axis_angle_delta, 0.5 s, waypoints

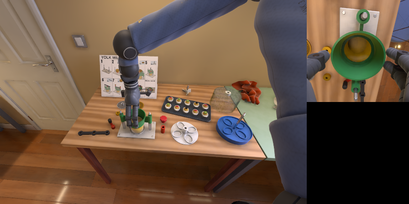R 591 3 127, -3 1 -100, -98 21 3, 113, tips 0 -69 176, 15 66 178, -15 66 178. Base. Camera 139 -18 620, 73 -12 -67, -17 -99 0

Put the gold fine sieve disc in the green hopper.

position: -0.1 0.0 4.2; gripper: 12.1; thumb: 0.0 -0.4 0.0; index: 0.0 0.5 0.0; middle: 0.0 0.5 0.0
base: 0.0 0.0 0.0
